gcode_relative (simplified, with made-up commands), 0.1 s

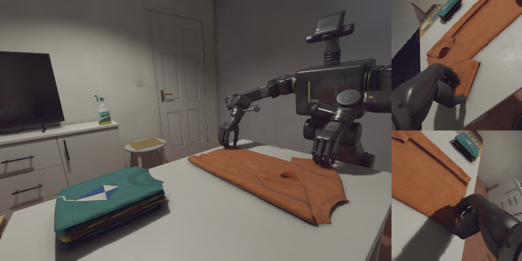R 518 -238 20, 0 0 -100, 100 0 0, 36, tips 15 22 124, 21 72 125, 4 72 125, -13 72 121, -27 74 109. L 427 122 21, 0 -1 -100, -99 13 0, 36, tips 15 -22 125, 21 -72 125, 4 -72 125, -13 -72 122, -28 -75 109. Base. Camera 1131 346 293, -56 -80 -22, -81 58 -7

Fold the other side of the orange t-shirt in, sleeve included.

T1 G91 G1 X0.1 Y0.2 Z-1.3 A0.0 B0.0 C0.0 S35.5
T2 G91 G1 X0.1 Y-0.1 Z-1.5 A0.0 B0.0 C0.0 S35.4
